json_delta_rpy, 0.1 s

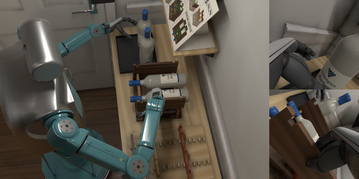R 508 -133 187, 33 -7 -94, 28 96 3, 7, tips 15 36 124, 23 59 126, 6 59 125. L 556 369 121, 72 -56 -41, -62 -79 0, 87, tips 15 4 124, 21 -98 126, 4 -98 125. Base. Camera 130 -742 1671, 17 43 -89, 93 -37 0

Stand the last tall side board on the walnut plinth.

{"right": {"position": {"x": 0.0, "y": 0.9, "z": -0.7}, "rotation": {"roll": 0.0, "pitch": 0.5, "yaw": 0.0}, "grip": 0.00}}
